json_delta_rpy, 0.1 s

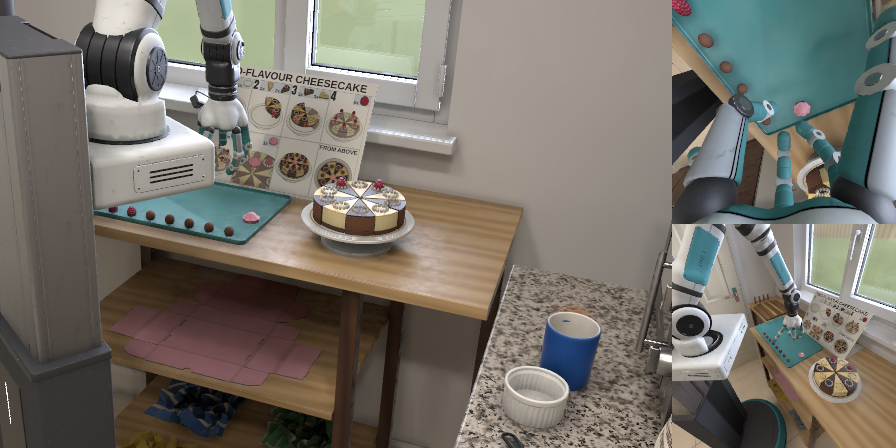R 395 262 129, 0 -1 -100, 67 -75 1, 31, tips 0 -24 147, 113 -37 129, 14 19 146, -14 19 146, -112 -36 130. Base. Camera -438 -1146 727, 58 71 -41, 79 -61 6

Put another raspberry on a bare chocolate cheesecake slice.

{"arm": {"position": {"x": -19.8, "y": 18.0, "z": -2.9}}}
